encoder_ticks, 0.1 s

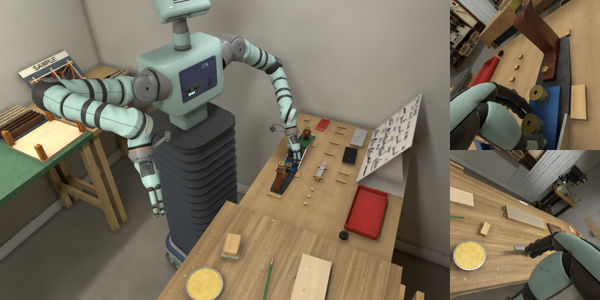R joints 30 114 -28 118 -122 73 -136, 397 -466 420, 0 0 -100, 87 -50 0, 81, tips 13 -10 103, 18 89 104, 3 90 105. L joints 5 60 -44 107 43 -38 32, 346 278 40, 0 0 -100, -88 47 0, 36, tips 16 -16 104, 19 -64 105, 5 -64 105. Torso joints 432. Base. Camera 972 -768 1081, -55 54 -63, 72 69 -5
2389,3340,1731,3388,663,2880,496,81,13,-10,103,18,89,104,3,90,105,2107,2726,1552,3269,2534,1611,2407,36,16,-16,104,19,-64,105,5,-64,105,432,0,0,2048

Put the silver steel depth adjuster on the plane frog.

2390,3340,1732,3389,662,2882,496,81,13,-10,103,18,89,104,3,90,105,2108,2736,1554,3278,2543,1609,2409,37,11,-15,104,20,-64,105,5,-63,105,432,0,0,2048
